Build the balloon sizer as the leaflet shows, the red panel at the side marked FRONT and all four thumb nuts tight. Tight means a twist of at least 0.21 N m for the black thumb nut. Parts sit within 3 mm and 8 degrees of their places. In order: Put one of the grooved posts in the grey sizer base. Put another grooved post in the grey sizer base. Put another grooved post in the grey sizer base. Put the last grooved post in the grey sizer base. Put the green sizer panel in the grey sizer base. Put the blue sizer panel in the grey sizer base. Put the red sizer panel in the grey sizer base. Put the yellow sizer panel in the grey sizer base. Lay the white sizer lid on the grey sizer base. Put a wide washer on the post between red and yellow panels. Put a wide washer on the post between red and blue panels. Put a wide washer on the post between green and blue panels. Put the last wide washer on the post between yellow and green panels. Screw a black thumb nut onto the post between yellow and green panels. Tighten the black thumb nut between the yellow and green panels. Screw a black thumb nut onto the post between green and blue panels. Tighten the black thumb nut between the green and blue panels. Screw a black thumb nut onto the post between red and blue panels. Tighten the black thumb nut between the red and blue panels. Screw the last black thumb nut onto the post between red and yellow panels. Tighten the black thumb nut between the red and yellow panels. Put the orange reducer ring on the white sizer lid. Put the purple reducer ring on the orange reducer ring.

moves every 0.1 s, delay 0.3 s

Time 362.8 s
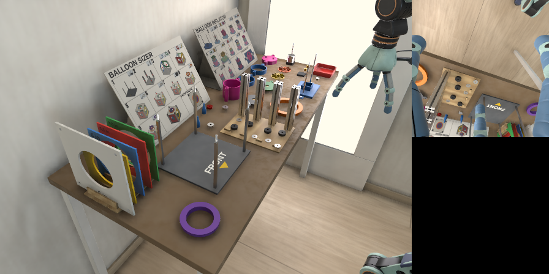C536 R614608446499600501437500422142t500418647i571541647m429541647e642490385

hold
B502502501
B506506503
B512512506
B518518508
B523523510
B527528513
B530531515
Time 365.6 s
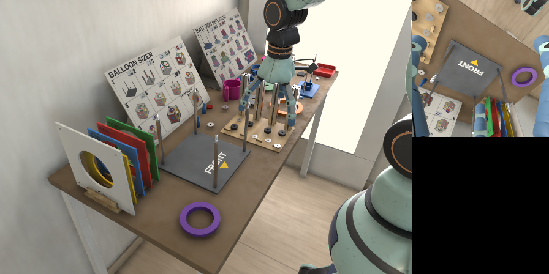C536 R543608431499600500449500414141t500421647i568539647m432539647e578490373

R527507545t500505500i490495500m510495500
R528507547t500505500i490494500m510494500
R528507547t500507500i490494500m510494500
R528507547501501499500t500508500i490494500m510494500
R528508546t500508500i490494500m510494500
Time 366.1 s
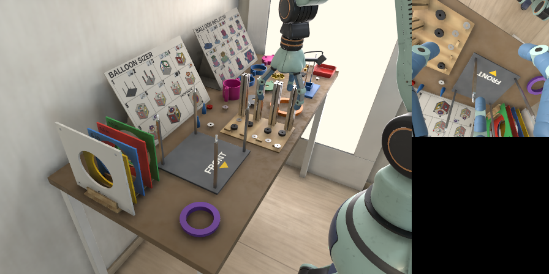C536 R556611453499600500448499414107t500435647i552530647m448530647e577494386

R526510544t500508500i496498500m504498500
R524511540t500508500i496498500m504498500
R518509530t500509500
R511506519t500499500
R505503509t500507499i487492497m513492497
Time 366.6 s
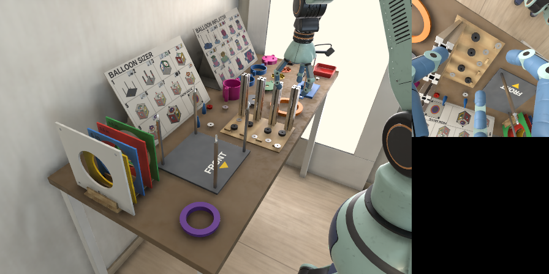C536 R573617480500600500448499415080t500448647i540523647m460523647e581505409

Rt500505500i499499500m501499500
R500500500t500513498i487492497m513492497
Rt500501500i505503501m495503501
hold
Rt500496501
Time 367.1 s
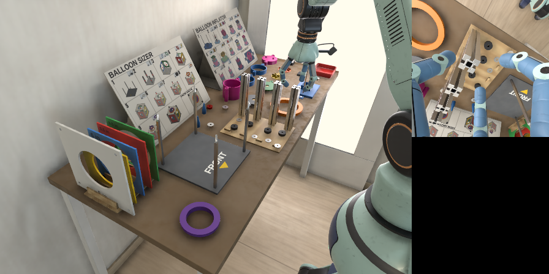C536 R576618485500600500448500415061t500458646i532518646m468518646e582508413

hold
hold
R500503500
R500508500
R499515501
R499520501
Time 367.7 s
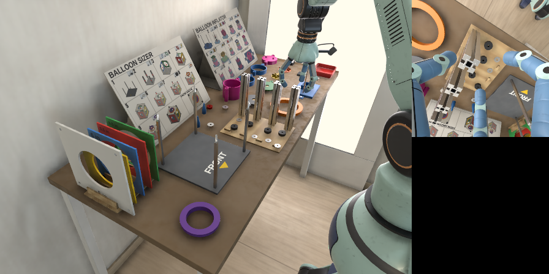C536 R576618485500600500448500415069t500457647i537521647m463521647e582508413

R499523501
R500521501500501500500
R500516500
R499510500
R499505500
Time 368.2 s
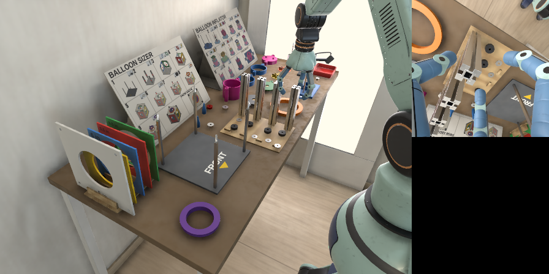C536 R575627485500600500448500415069t500457647i537521647m463521647e581511417

hold
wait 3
Rt500505500i496498500m504498500
hold
Rt500505500i496498500m504498500
Rt500505500i496497500m504497500
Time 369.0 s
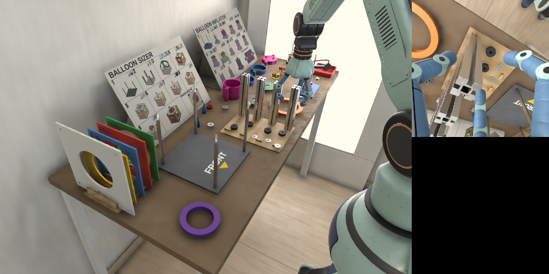C536 R575632485500600500447500415069t500457647i537521647m463521647e581514419

Rt500505500i496497500m504497500
Rt500505500i496497500m504497500
Rt500505500i496498500m504498500
Rt500505500i495498500m504498500
Rt500505500i496498500m504498500
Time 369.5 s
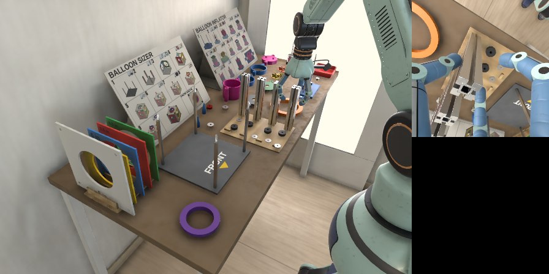C536 R575632485500600500447500415055t500465647i531518647m469518647e581514419

Rt500502500i496498500m504498500
Rt500499500i496498500m504498500
Rt500499500i496498500m504498500
Ri496497500m504498500
Ri496497500m504498500
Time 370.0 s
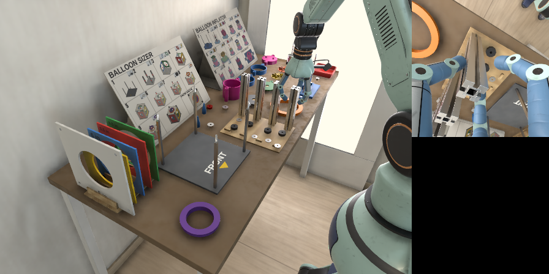C536 R575632485500600500447500415042t500470647i525515647m475514647e581514419

Ri496497500m504498500
Ri495498500m504497500
Ri495498500m504497500
Ri495498500m504497500
Ri496497500m505497500
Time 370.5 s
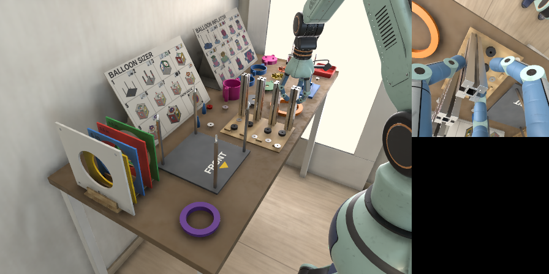C536 R575632485500600500447500415035t500469647i519511647m480511647e581514419

Ri496497500m500500499
Ri495497500m499501500
Ri497498500
Rt500510497i491494494m511493495
Rt500516494i485491489m519489490
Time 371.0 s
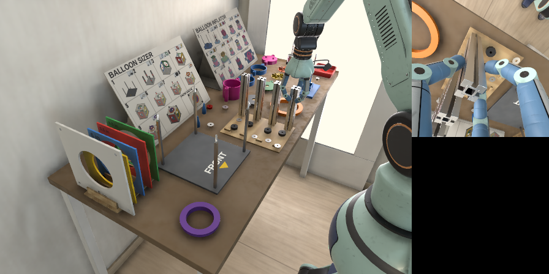C536 R575632485500600500447500415026t500468647i513507647m485509646e581514419

Rt500513495i489493492m513492493
Rt500515494i488492492m507492495
Rt500517493i486490490m504490496
Rt500520492i484488488m506487494
Rt500522491i482487486m508485492
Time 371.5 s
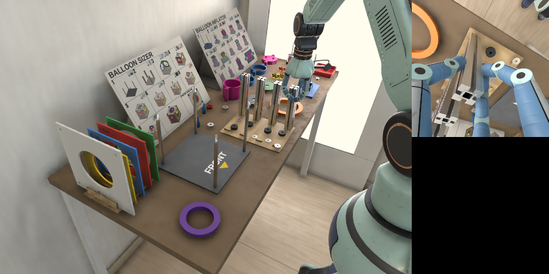C536 R576632485500600500447500415015t500471646i508505645m495508643e581514419

Rt500524489i480486483m510484489
Rt500525488i479490484m511482488
R498497500i480496488m510480488
R498492500i481498490m508478489
R497482500
R494469499t500523489i482500490m508477488
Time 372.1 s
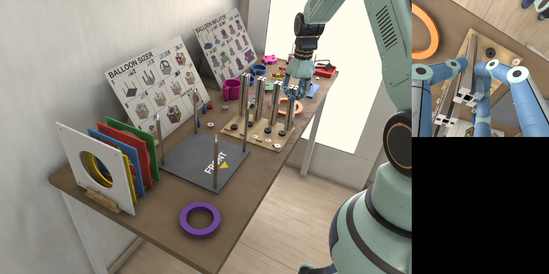C536 R576632485500600500447500415013t500473645i506496641m497509642e581514419

R488460497t500518492i483496488m510488489
R483456493t500513494i483497488m512488489
R480455487
R481455481t500514494m513486488
R506512504500500500500i484496489m514485486
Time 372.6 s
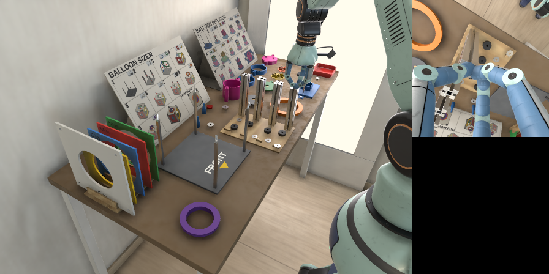C536 R574618483500600501446501416002t500483642i500494639m502504639e581508413

R514532513
Rt500514493i484495489m515484485
Rt500515493
Ri496500500m513487488
Rt500492507i520514520m490501509
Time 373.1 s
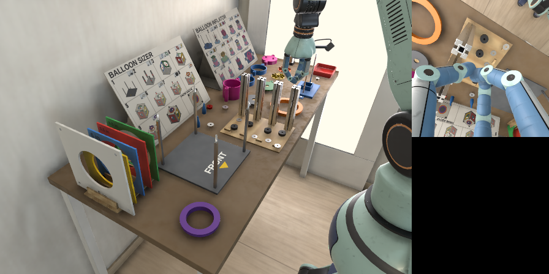C536 R572614482500600500447500415005t500486642i492493635m504505640e580505408

Rt500494507m489501509
Rt500502505
R501501500t500499501i524515510m487504501
R503503502t500487499i530518507m479508499
R505506504t500476499i540523507m471513499
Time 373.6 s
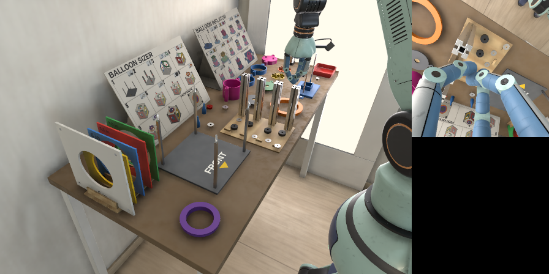C536 R572613482500600501447501415004t500486647i492495639m498507647e580505408

R507509505t500474500i531519503m474512500
R508509506
R507508505500499500500
R505506503t500497499
R502503502
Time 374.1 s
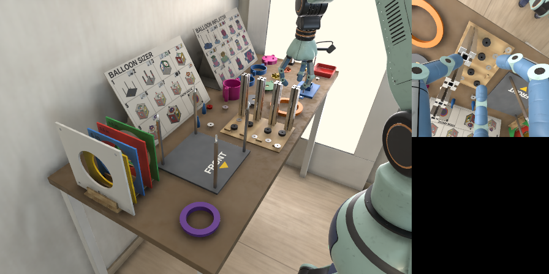C536 R575617484500600501447501415063t500460647i534520647m466521647e581507411

hold
hold
R500503500
R500508500
R499515500
R499520500
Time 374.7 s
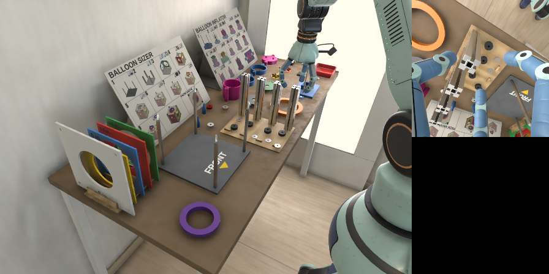C536 R576618485500600501447501415069t500457646i537522647m463522647e582508413

R499522500
R499521501
R499516501
R499510500
hold
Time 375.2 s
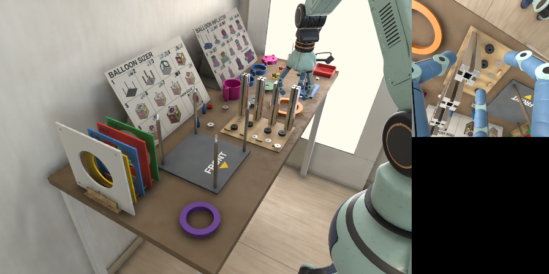C536 R575628485500600500447500415069t500457646i537522647m463522647e581512418

R500501500500500501500
hold
hold
Rt500505500i495497499m504497499
hold
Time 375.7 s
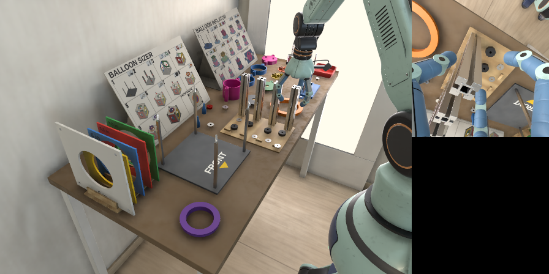C536 R575632485499600500447500415069t500457646i537522647m463522647e581514419

Rt500505500m504497500
Rt500505500i496497500m504497500
Rt500505500m504498500
Rt500505500i497498500m504498500
Rt500505500i496498500m504498500
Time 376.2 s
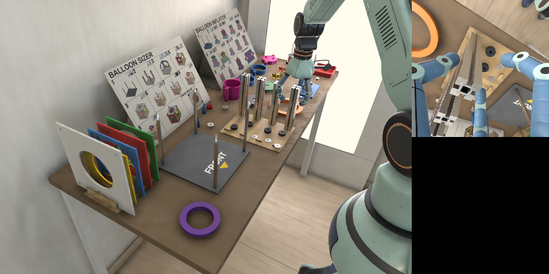C536 R575632485499600500447500415060t500461646i532519646m467519646e581514419

Rt500505500i496498500m504498500
Rt500505500i496498500m504497500
Rt500499500i496498500m504497500
Rt500499500i496498500m504498500
Ri496498500m504498500
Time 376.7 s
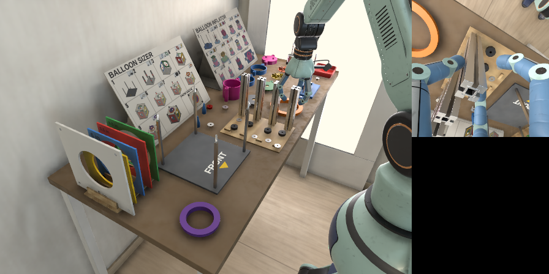C536 R575632485499600500447500415047t500469647i527516646m472516646e581514419

Ri497498500m504498500
Ri497498500m504498500
Ri497498500m504498500
Ri497498500m504498500
Ri496498500m504497500
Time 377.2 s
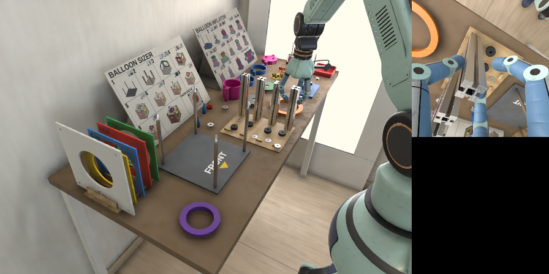C536 R575632485499600500447500415039t500468647i522513646m478513646e581514419

Ri496498500m504497500
Ri496498500m504497500
Ri496498500m504497500
Ri496497500m505497500
Ri496497500m500500499
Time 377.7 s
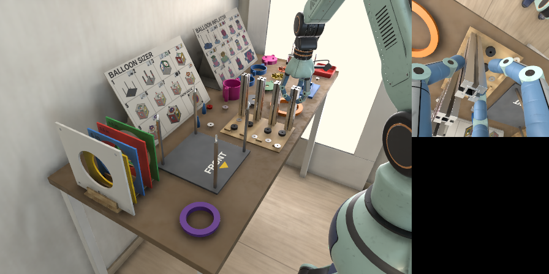C536 R575632485499600500447500415031t500468647i517510646m484509647e581514419

Ri496497500m499501500
Ri496498500
Rt500505498i495497497m506496497
Rt500513496i488492492m515491492
hold
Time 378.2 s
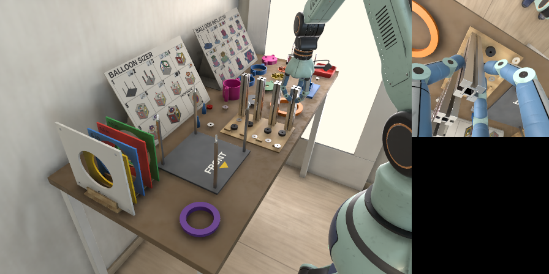C536 R575632485499600500447500415025t500468647i512507647m487508646e581514419

Rt500515495i488492492m510492494
Rt500517493i486490490m507490494
Rt500518493i485489489m506489494
Rt500519493i484488488m507488493
R500499500t500522490i480486484m511485489
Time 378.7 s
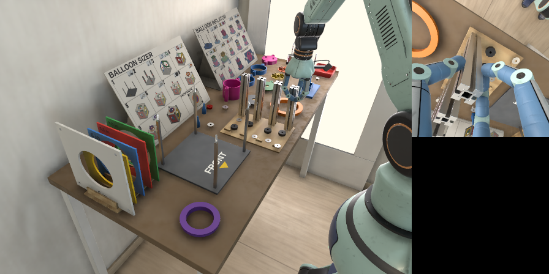C536 R575632485499600500447500415015t500470646i508505645m496506643e581514419

R499494500t500525489i478485482m513484488
R499488500
R497476499i481494487m510481488
R493466498t500523489i482499490m506479490
R485459494t500517492i484500491m510487489
R480455489t500516493m513488488
R480455483i496501501m516490487
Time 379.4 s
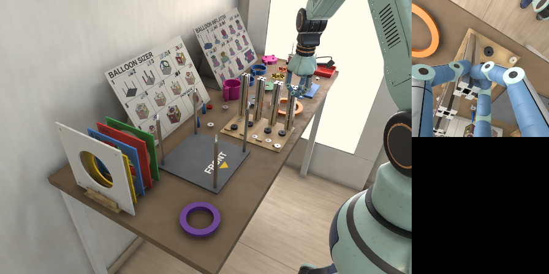C536 R577625484499600500447500415008t500479643i500491637m505504639e582509414

R502502500500500500500t500508497i499502504m514489488
R510522509t500509496i498501503m515488487
Rt500512496i496501501m517487486
Rt500514495i496501500
Rt500513495
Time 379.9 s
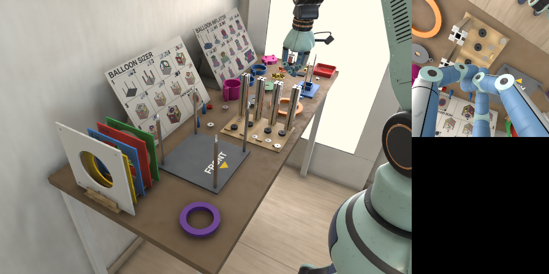C536 R570610480500600502447501415007t500490640i485488629m505501639e580503406

Rt500513495i500504503m508487490
Rt500492507i523518520m480503512
Rt500491507
Rt500492505
hold
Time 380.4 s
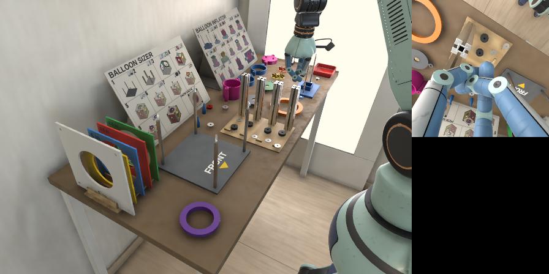C536 R572613482499600501447500415012t500499640i481484626m517499635e580505408

Ri514509510
R500500500t500525485i488493489m527480474
Rt500502499i512507509m500496499
Rt500523485i489493490m525480476
R501501501t500518488i495496495m520484481
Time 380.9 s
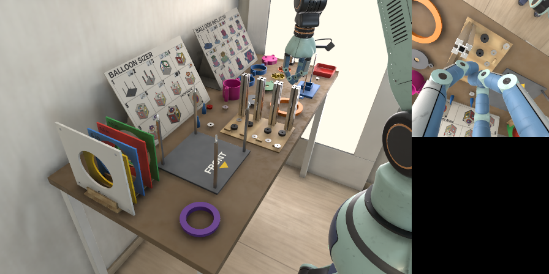C536 R572613482499600501447500415003t500489648i491495638m497507647e581505408

R503503502t500501496i512506506m502495494
R504505504t500474502i536520515m469509505
R505506506t500467504i550529518m460516508
R506507506500499500500t500468503i548528514m463518505
R506506505t500483500i529518504m476510501
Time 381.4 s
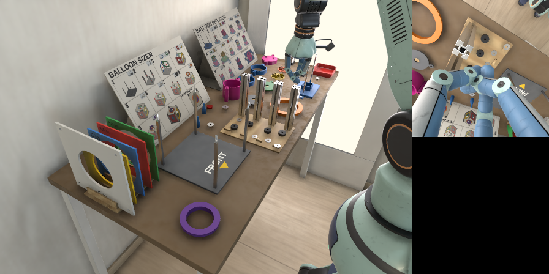C536 R572614482499600501447500415007t500495643i484490629m509505639e581506409

R504504504
R502502502t500497500
Ri502501500
hold
hold
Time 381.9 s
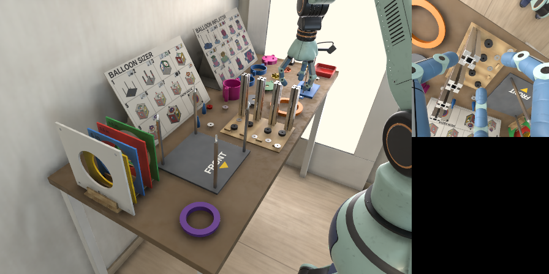C536 R575617485499600501448500415066t500459646i535520647m465521647e582507412

R500504500
R500508500
R499514500
R499520500
R500523500
R500522500
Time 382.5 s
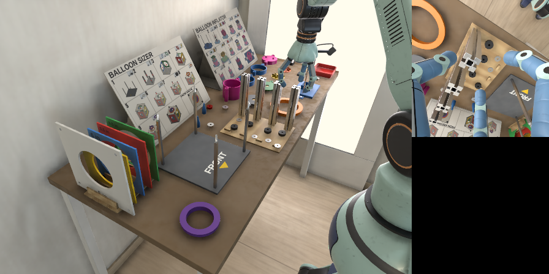C536 R575620485499600501448500415070t500457647i537521647m463522646e581509414

R500516500
R500509500500501499500
R500505500
R500502500500500500500
hold
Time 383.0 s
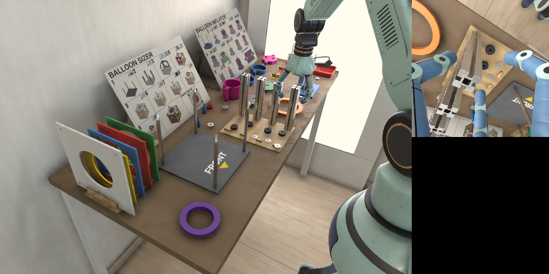C536 R575630485499600501448500415070t500457647i537521647m463522646e581513418

R500499500
hold
hold
Rt500505500i496498500m504498500
hold
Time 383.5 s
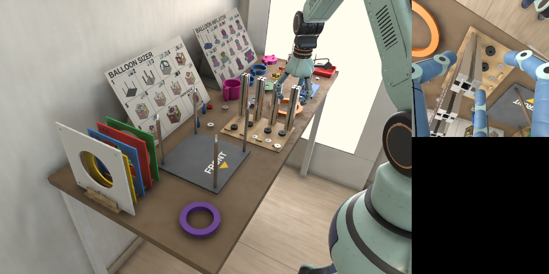C536 R575631485500600501447500415070t500457647i537521647m463522646e581513418

Rt500506500i496497500m504498500
Rt500506500i496497500m504497500
Rt500506500i496497500m504497500
Rt500506500i496498500m504497500
Rt500506500i496498500m504498500
Rt500506500i496498500m504498500
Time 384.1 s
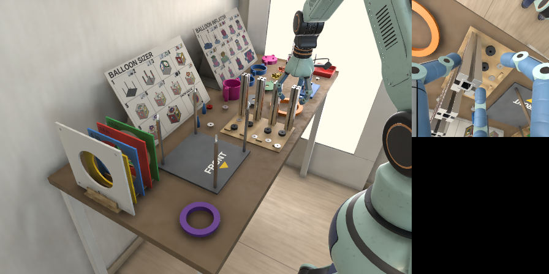C536 R575631485500600501447500415059t500464647i533519647m467519647e581513418

Rt500501499i496498500m504498500
Ri496498500m504498500
Rt500499499i496498500m504498500
Ri496498500m504498500
Ri496498500m504498500
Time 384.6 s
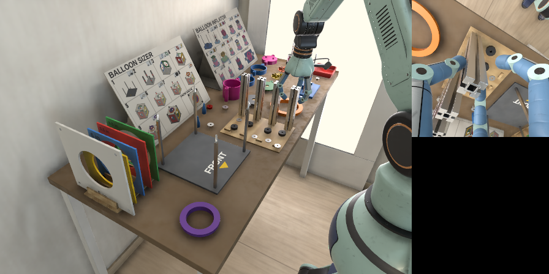C536 R575631485500600501447500415045t500470647i526515647m473515646e581513418

Ri496498500m504498500
Ri496497500m504498500
Ri496497500m504498500
Ri496497500m504497500
Ri496498500m504497500
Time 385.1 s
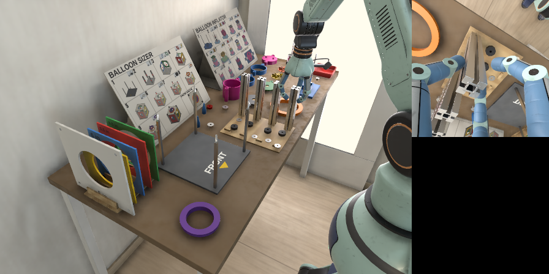C536 R575631485500600500447500415038t500469646i521512647m478513646e581513418

Ri495498500m504497500
Ri495498500m504498500
Ri495497500m501500500
Ri495497500
Rt500504499i495497497m505497497
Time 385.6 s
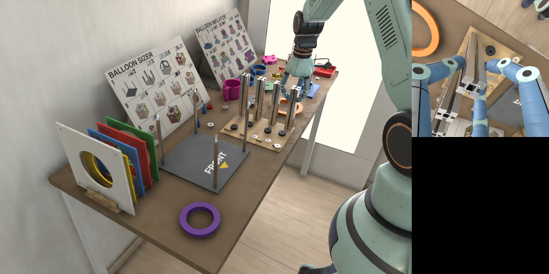C536 R575631485500600500447500415028t500469646i515508647m484509647e581513418

Rt500512496i488492492m514491492
Rt500515495i486491490m516490490
Rt500517494i486490490m513490492
Rt500518493i486489490m508490494
Rt500519493i485488489m506489495
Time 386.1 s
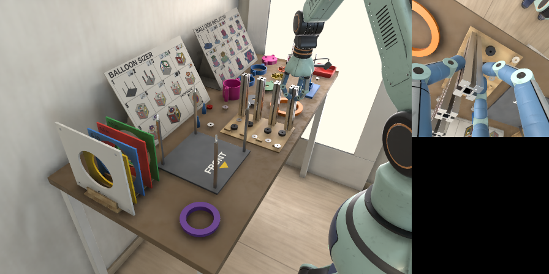C536 R575631485500600500447500415018t500470646i508506645m492507643e581513418

Rt500520492i485487488m506488494
Rt500523490i483486485m508487492
Rt500525489i480484483m511485490
Rt500486500i496496500m497502502
Rt500484501i495494500m496503504
Rt500483500m496504504
Rt500488500i499500501m500501501
Rt500499500i502503502m501497500
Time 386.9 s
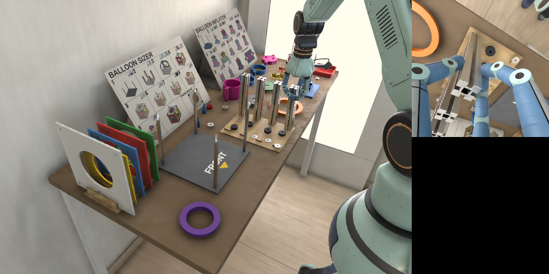C536 R575631485500600501447501415021t500461646i506502645m493506644e581513418

Rt500504500
Rt500506500m501496500
Ri501502500
Rm501498500
hold
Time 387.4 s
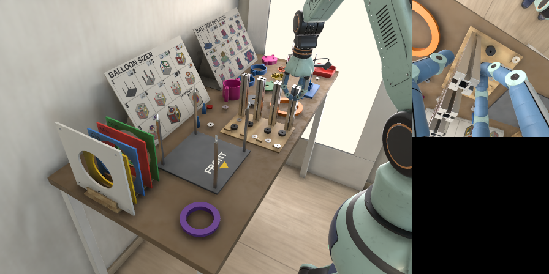C536 R575631485500600501447500415025t500455646i507503647m492506646e581513418

hold
R499500499
R499500498
R499500498
R499500498
hold
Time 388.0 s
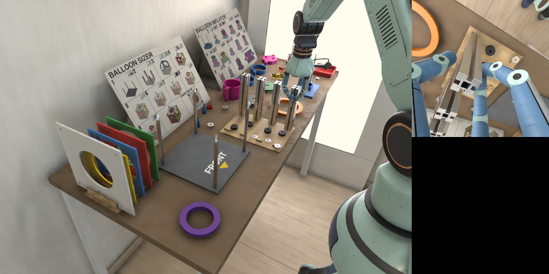C536 R575631485500600500447500415024t500457646i508504647m493504646e580513418

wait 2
R500500501
hold
R501500502
R502500502
R502500502
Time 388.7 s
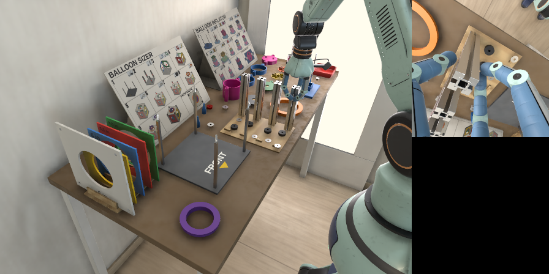C536 R574631485500600500447500415024t500457646i508504647m493504646e580513418

R501500502500499501500
hold
R500500500500500500500
hold
hold
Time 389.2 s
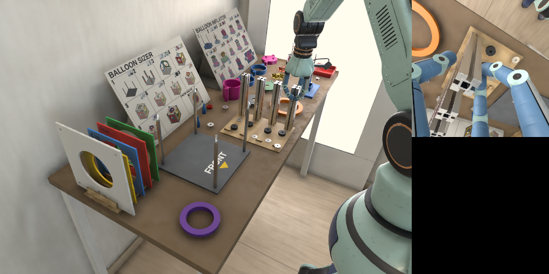C536 R575631486499600500448500415024t500457646i508504647m493504646e581513419

Rt500512501
Rt500507504
Rt500507504
Rt500507503
Rt500508503
Rt500508502m502498500
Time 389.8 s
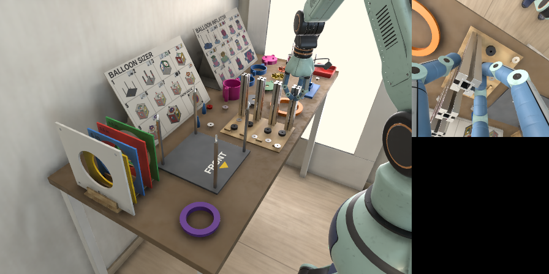C536 R575631486499600500448500415020t500464649i508504647m493504646e581513419

Rt500512500i499497499m502497500
Rt500513499i498496499m502495500
Ri497494498m503493499
Rt500511498i496492496m503491497
hold
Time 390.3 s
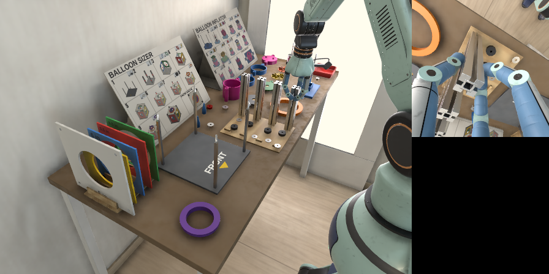C536 R575631486499600501448500415018t500468654i508506647m493506648e581513418

hold
R500498500
R500495500
R500491500
R500487500
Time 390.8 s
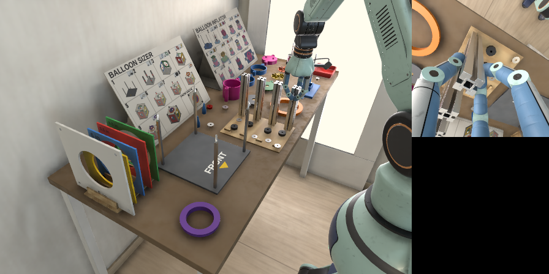C536 R575631486500600501448500415016t500468654i507505647m493504648e581513418

R500485500
R500485500
R500489500
R500493500
hold
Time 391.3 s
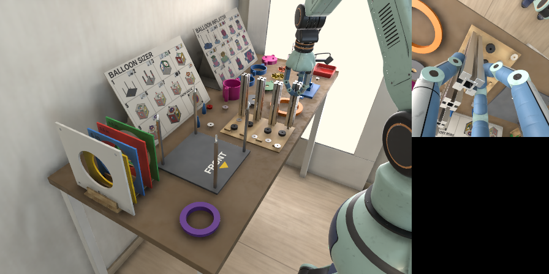C536 R575625486499600501448500415016t500468654i507505647m493504648e581510415

hold
hold
R500495500
R500488500
R498479498
